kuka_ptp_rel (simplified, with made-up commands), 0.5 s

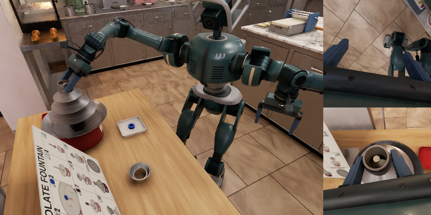R joints 130 49 -122 85 -103 58 53, 647 -363 283, 74 -18 -65, -24 -97 0, 53. L joints 147 93 -124 133 -76 108 -137, 279 359 151, 0 0 -100, 0 -100 0, 110. Torso joints 292. Base. Camera 1003 349 668, -66 -47 -58, -56 83 -2

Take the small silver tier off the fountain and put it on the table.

R: PTP_REL {A1 0.85, A2 -0.41, A3 1.17, A4 -1.53, A5 1.85, A6 1.23, A7 -2.57}
R: GRIP(49.8)
L: PTP_REL {A1 0.02, A2 0.10, A3 0.03, A4 0.04, A5 -0.02, A6 0.06, A7 -0.03}
